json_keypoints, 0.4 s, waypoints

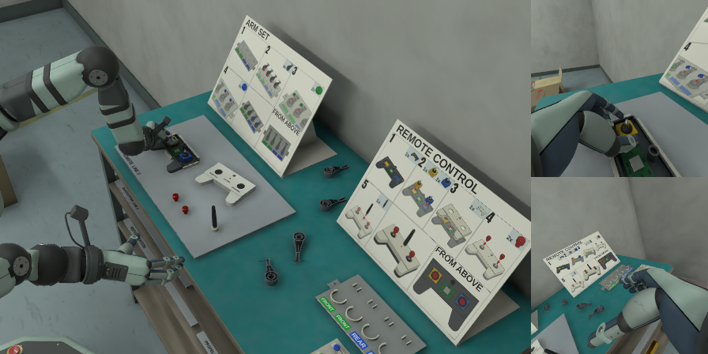R 511 -129 263, 41 82 -40, 86 -50 -13, 81, tips 13 -10 103, 18 89 104, 3 90 105, -11 90 102. L 433 499 38, 61 41 -68, 54 -84 -1, 20, tips 13 -16 104, 12 -62 104, 6 -36 59, -8 -34 53. Base. Camera 715 -875 1099, -1 75 -66, 100 1 0
{"right": {"points": [461.4, -226.8, 311.4, 467.9, -103.8, 269.7, 554.1, -153.9, 256.5], "thumb": [12.5, -10.3, 103.3], "index": [17.8, 89.0, 104.3], "middle": [3.3, 89.6, 105.3], "ring": [-10.6, 89.9, 102.2]}, "left": {"points": [359.8, 450.2, 119.3, 443.9, 482.2, 37.3, 422.0, 515.8, 37.8], "thumb": [13.1, -16.3, 104.2], "index": [12.5, -62.4, 104.4], "middle": [5.7, -35.6, 59.4], "ring": [-8.4, -33.7, 53.0]}, "base": [0.0, 0.0, 0.000]}

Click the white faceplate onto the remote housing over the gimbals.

{"right": {"points": [461.2, -227.4, 311.3, 467.7, -104.4, 269.5, 553.9, -154.5, 256.4]}, "left": {"points": [358.5, 451.2, 120.4, 449.2, 472.8, 38.2, 414.2, 526.6, 38.8], "thumb": [12.8, 1.3, 104.7], "index": [12.2, -78.4, 105.7], "middle": [5.7, -36.6, 62.4], "ring": [-8.4, -33.5, 54.5]}, "base": [0.2, -0.2, 0.000]}
